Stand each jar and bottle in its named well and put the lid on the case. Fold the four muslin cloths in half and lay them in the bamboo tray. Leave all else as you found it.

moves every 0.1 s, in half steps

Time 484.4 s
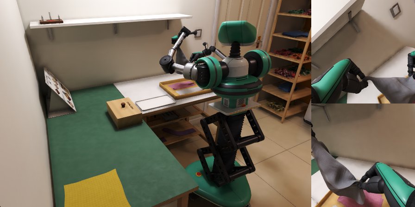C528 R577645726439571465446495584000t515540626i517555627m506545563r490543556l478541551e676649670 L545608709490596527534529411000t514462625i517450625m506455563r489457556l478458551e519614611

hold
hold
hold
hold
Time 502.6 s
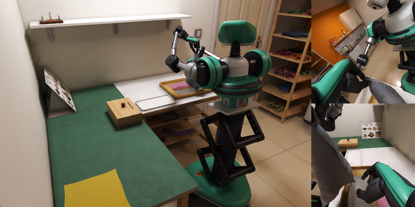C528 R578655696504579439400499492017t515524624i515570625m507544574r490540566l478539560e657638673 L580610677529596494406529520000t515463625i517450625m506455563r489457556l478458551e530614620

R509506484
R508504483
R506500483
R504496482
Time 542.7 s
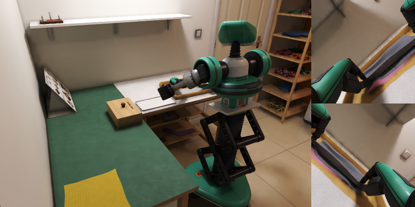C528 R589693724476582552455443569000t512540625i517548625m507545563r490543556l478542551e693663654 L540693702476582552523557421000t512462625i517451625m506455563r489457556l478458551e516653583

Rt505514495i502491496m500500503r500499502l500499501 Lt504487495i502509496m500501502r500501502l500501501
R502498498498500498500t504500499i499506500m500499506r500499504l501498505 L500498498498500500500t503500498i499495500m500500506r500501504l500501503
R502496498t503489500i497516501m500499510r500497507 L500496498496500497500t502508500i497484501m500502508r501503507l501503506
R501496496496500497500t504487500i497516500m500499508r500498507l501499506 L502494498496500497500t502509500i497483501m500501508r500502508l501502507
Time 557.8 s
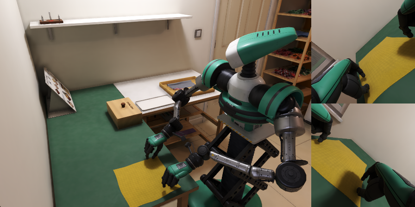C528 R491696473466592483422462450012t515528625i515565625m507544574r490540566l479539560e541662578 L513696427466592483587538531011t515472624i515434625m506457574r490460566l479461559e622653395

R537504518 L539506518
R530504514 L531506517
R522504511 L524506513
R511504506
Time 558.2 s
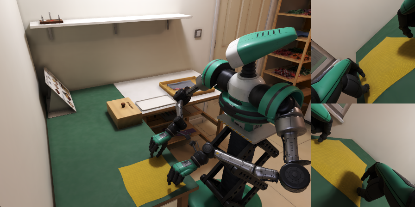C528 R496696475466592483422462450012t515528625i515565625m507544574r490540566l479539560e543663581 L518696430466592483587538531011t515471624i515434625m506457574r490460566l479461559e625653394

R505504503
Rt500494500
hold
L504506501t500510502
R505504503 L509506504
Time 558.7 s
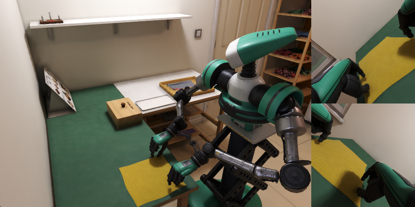C528 R496697476466593483422462450012t515528624i515565625m507544574r490540566l479539560e543663581 L518696430466593483587538531010t515471624i515434625m506457574r490460566l479461559e625653394

R511504506t499495501 L515506507
R520502510 L520506510t500511502e509496496
R526502513t499494502 L526506513t500512501
R528502514 L530506514
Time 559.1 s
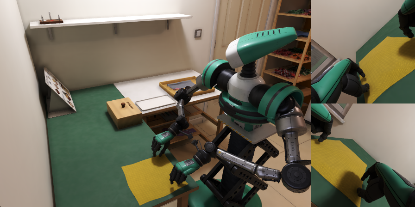C528 R499697477466593483422462450012t515527624i515565625m507544574r490540566l479539560e544663583 L521696431466593483587538531010t515471625i515434625m506457574r490460566l479461559e627652394

R530504514 L532508515
R530504514t500495501 L531508517
R529504516500500498500e505494515 L531506517
R529504516 L533506517
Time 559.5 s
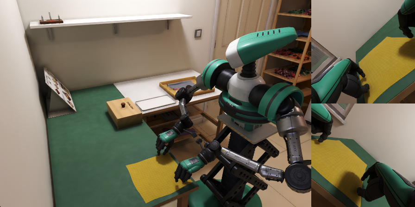C528 R506697480466593483422462450011t514529624i515565625m507544574r490540566l479539560e546662587 L528696435466593483587538531011t515472624i515434625m506457574r490460566l479461559e630653393

R532502515 L534506515
R530502514t501494501 L532506515
R528502514 L528506514
R522504511 L524506511
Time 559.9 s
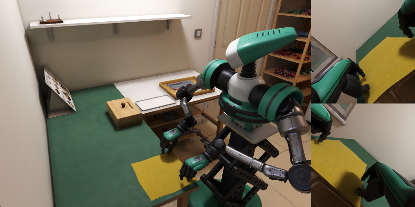C528 R512697483466593483422462450012t515528625i515565625m507544574r490540566l479539560e548661590 L533696437466593483587538531011t515472624i515434625m506457574r490460566l479461559e634653393

R515504507 L519506508
R509504506 L511506506
hold
hold
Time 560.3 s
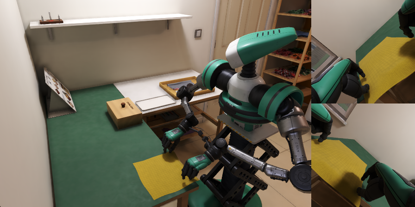C528 R514697484466593483422462450011t515528625i515565625m507544574r490540566l479539560e549661591 L535696438466593483587538531011t515472624i515434625m506457574r490460566l479461559e635653393

hold
R502498500 L504502501
R502492500 L504496501
R502484500 L504488501
R504480503t500500499 L507482504t500506501e499490494
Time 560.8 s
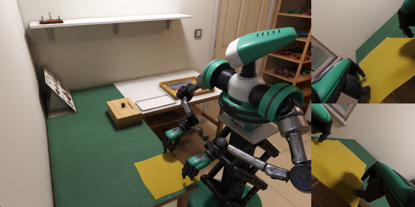C528 R514696484467593483422463450016t515524625i515565625m507544574r490540566l479539560e549661591 L536696438466593484587537531017t515478625i515434625m506457574r490460566l479461559e635653393

R511484508497502504500t500504499 L515484505497500504500t500499500e505492495
R518490514496502507500t500505499 L523490509496500507500t500492499e515496497
R523498515496500507500 L527498510496500509500t500491499
R525498515496500507500 L527498510496498509500
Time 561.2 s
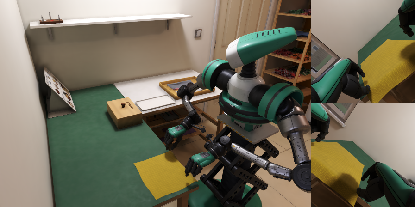C528 R517693486463591482423459451012t515528624i515565625m507544574r490540566l479539560e551660594 L540693440462591482586542531014t515475625i515434625m506457574r490460566l479461559e637652392

R525500517494502507500 L529500510496498507500
R523500515494502509500 L529500510496500507500
R523500515496500509500 L527500508496500507500
R525500515496500507500e509492516 L527500510496500507500
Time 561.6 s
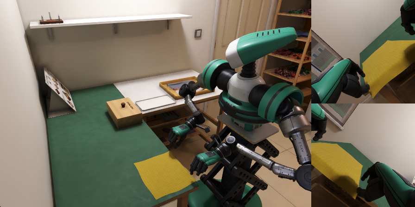C528 R521693489458588479425453453011t515528624i515565625m507544574r490540566l479539560e554659597 L545693442458588480583547530012t515472625i515434625m506457574r490460566l479461559e642652393

R525502517496502507500 L527502510496500507500
R522502515496502509500 L527504510496498509500
R516510511494500511500 L519510506494498511500
R509518506493500513500 L513520505493500513500
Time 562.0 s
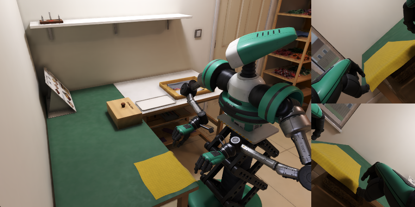C528 R526693493451584476429446455011t515528624i515565625m507544574r490540566l479539560e557658600 L551693443452584476579554529012t515472625i515434625m506457574r490460566l479461559e645653394

R504526503493500513500 L506524501493500515500
R502526500493500513500 L502526500493500513500
R502522500494500511500 L500522500494500511500
R502516498496500507500 L500516502496502509500
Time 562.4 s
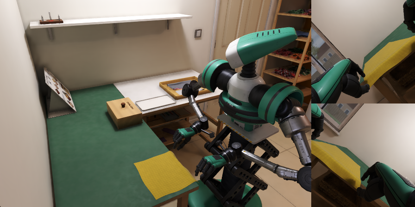C528 R527698493444578472434437458011t515528624i515565625m507544574r490540566l479539560e560660600 L551698443444578472574562527012t515472625i515434625m506457574r490460566l479461559e646656396

hold
R500502500
hold
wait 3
L500500498
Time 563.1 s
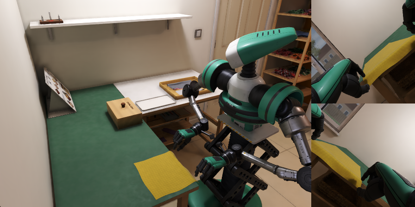C528 R527699493443577472435436458011t515528624i515565625m507544574r490540566l479539560e560660600 L551699443442577472572564526012t515472625i515434625m506457574r490460566l479461559e647656396

R498500498
L500500498
R500500500
hold
Rt500496500i500504500 Lt500502500i500498500
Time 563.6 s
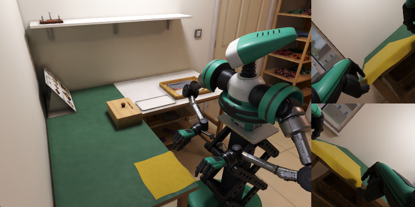C528 R527699492442577472435436458012t515528624i515566625m507544574r490540566l479539560e560661600 L551699443442577472572564526012t515472625i515434625m506457574r490460566l479461559e647656396

Rt500491500i500509500 Lt500508500i500492500
Rt500487500i500513500 Lt500513500i500487500
hold
hold
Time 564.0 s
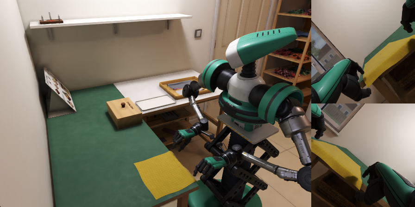C528 R527699492443577472435436458029t515516624i515578625m507544574r490540566l479539560e560661600 L551699443442577472572564526028t515483625i515423625m506457574r490460566l479461559e647656396

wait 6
R500498500
hold
R498500500500500502500 L498500500
R496504497 L496502499498498502500
R496506497497500504500 L494504499
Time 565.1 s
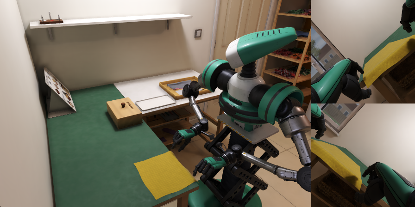C528 R526699492442576472436436458032t515514624i515579625m507544574r490540566l479539560e560661600 L551699443442576471572564526031t515485625i515421625m506457574r490460566l479461559e646656396

R495508497497500504500 L494508499497500504500
R495508495497500504500 L492508498
R493508494497500504500 L492508500499500504500
R493508494497500504500 L490506498499498504500e487504502
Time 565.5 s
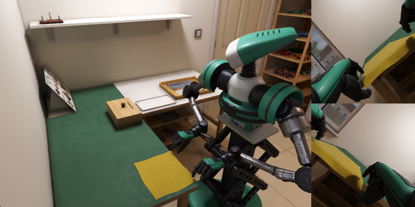C528 R525701491440574470438433460032t515514624i515579625m507544574r490540566l479539560e560662599 L549701443440574470570566525031t515485625i515421625m506457574r490460566l479461559e646658397

R491504494 L488506498497498504500
R491502494500500502500 L489504496
R489500496 L489502494
R489500496 L489500494
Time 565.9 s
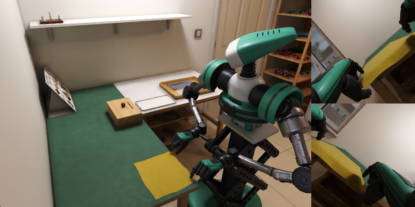C528 R523702490439573470439432460032t515514624i515579625m507544574r490540566l479539560e560663598 L546702442439573469569568525031t515485625i515421625m506457574r490460566l479461559e643658397

R489500496 L489498496
R489500494 L489498496
R489498494 L489498494
R491496494 L489498494
